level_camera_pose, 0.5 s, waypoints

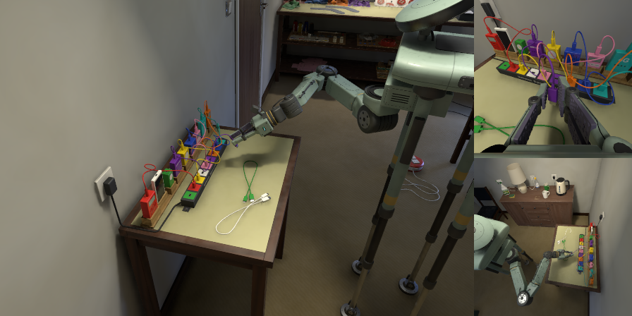R -5 748 1163, -85 51 -12, -10 6 99, 18. Base. Camera 872, 0 58 81, 100 0 0
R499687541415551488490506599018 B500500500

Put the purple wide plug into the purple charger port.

R486690542403518482482502598000
